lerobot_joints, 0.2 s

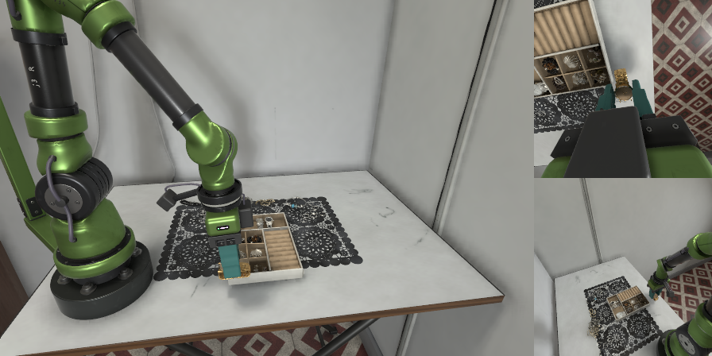R joints 47 0 -14 142 -8 40 -27, 129 -222 801, 5 -5 -100, -71 -70 0, 32. Camera -150 -517 1156, 72 55 -43, 61 -79 -1
{"j1.pos": 46.7, "j2.pos": 0.3, "j3.pos": -13.9, "j4.pos": 141.8, "j5.pos": -8.5, "j6.pos": 39.6, "j7.pos": -27.0, "grip.pos": 34}

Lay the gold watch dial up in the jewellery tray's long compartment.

{"j1.pos": 41.7, "j2.pos": -0.8, "j3.pos": -9.8, "j4.pos": 140.6, "j5.pos": -8.7, "j6.pos": 42.5, "j7.pos": -37.5, "grip.pos": 29}
